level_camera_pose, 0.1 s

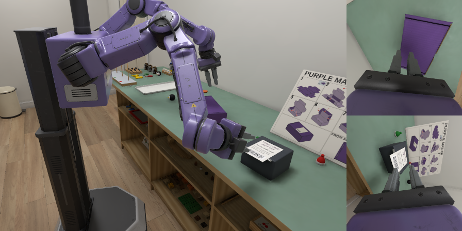R 216 336 555, 73 42 53, 34 -91 25, 30. L 186 287 1000, 27 96 3, -96 27 -13, 20. Base. Camera 1274, 1 42 91, 100 -1 0
R554584389573542553534409525030 L547572500527596503404527487020 B500500500

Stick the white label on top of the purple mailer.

R557595390574542553534409525030
